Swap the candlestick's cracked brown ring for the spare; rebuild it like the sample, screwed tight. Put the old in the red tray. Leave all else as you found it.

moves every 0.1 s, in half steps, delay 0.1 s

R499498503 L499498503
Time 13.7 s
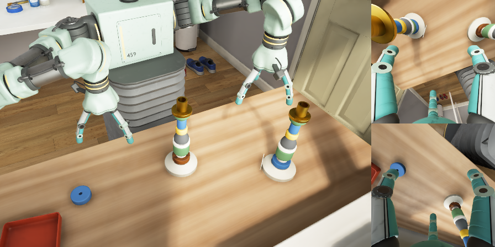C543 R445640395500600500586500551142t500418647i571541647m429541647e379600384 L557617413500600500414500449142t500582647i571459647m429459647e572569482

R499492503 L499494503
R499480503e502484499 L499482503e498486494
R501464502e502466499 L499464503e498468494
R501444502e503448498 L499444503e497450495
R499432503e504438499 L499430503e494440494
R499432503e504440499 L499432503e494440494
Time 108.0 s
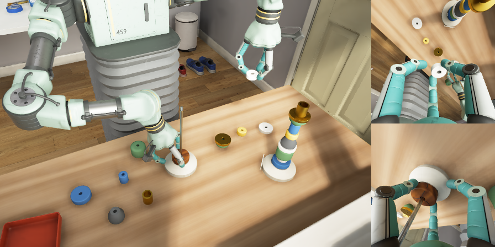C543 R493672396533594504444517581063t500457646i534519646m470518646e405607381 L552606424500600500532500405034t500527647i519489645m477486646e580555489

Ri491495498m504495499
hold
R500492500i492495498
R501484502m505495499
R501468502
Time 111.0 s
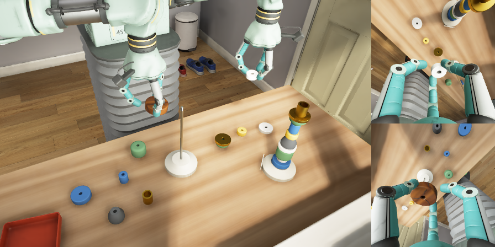C543 R473607382500600500447500585052t500458647i521513644m470518646e400554379 L552606424500600500532500405034t500527647i519489645m477486646e580555489

R385560425500514500500
R388566426500514500500
R388568426500514500500
R389568427498512501500
R391566426498512501500
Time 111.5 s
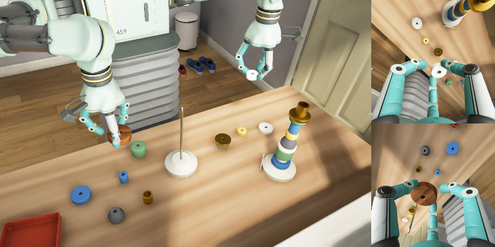C543 R454618368501600500454500589052t500458647i521513644m470518646e384561379 L552606424500600500532500405034t500527647i519489645m477486646e580555489

R391568426498512501500
R391566426500512500500 Lt500497499m503502499
R389568427500512500500
R391566426500514500500
R391568426498514501500 Lt500496499i499501500m504503499
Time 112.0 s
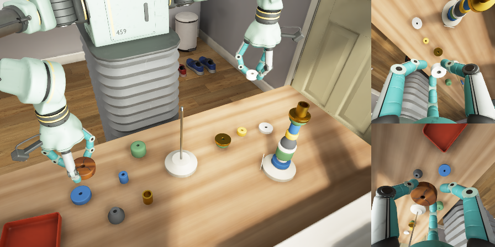C543 R431633351501600501462500592052t500458647i521513644m470518646e366570383 L552606424500600500532500405034t500526647i519489645m478486646e580555489

R392568428498514501500
R392568428498512501500
R398576433498512501500
R411590442498512501500
R430598456498512501500 Lm503505498
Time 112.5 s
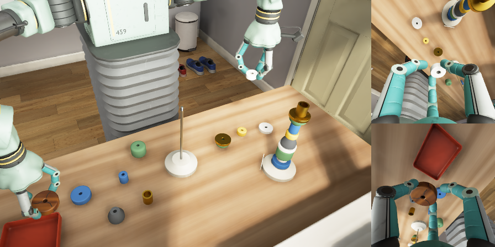C543 R412646338500600501469500595052t500458647i521513644m470518646e360576385 L552606424500600500532500405033t500525647i518489645m479485646e580555489

R455596472498512501500
R476576485
R491546497
hold
R499504503499502498500
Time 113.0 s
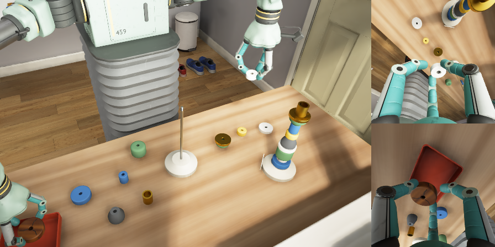C543 R403663332500600500476500597052t500458647i521513644m470518646e361585385 L552606424500600500532500405033t500526647i518489645m479485646e580555489

hold
hold
hold
hold
Lm502505499
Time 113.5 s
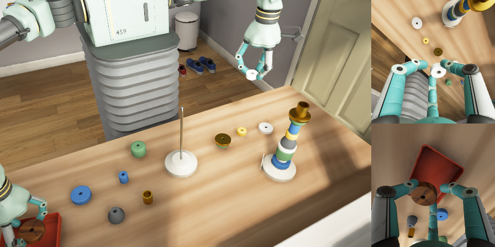C543 R403664332500600500477500597052t500458647i521513644m470518646e360585386 L552606424500600500532500405033t500526647i518489645m479485646e580555489

hold
hold
hold
R497512507
R493528512
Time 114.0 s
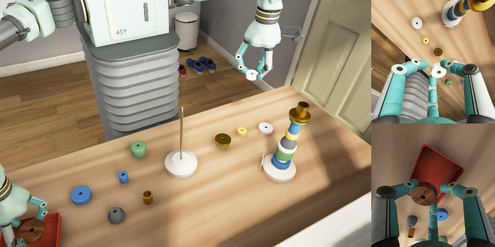C543 R403664332500600500477500597052t500458647i521513644m470518646e360585386 L552606424500600500532500405033t500526647i518489645m478486646e580555489

R493546512
R496552508
R499546506
R499534503
R501524504
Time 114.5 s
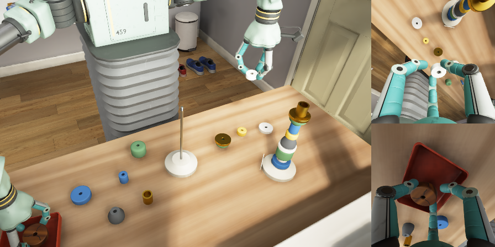C543 R402673333500600500477500597052t500458647i521513644m470518646e361590386 L552606424500600500532500405033t500526647i518489645m478486646e580555489

R499516503
hold
hold
hold
R501498502
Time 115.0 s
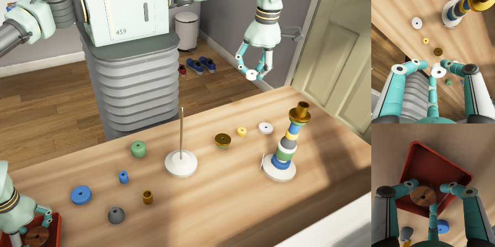C543 R402676333501600500477500597052t500458647i521513644m470518646e361591386 L552606424500600500532500405033t500526647i518489645m478486646e580555489

hold
hold
R499498503498498501500t500506499m505493498
Rt500502500m502497500
Rt500499500i501500500m499500500
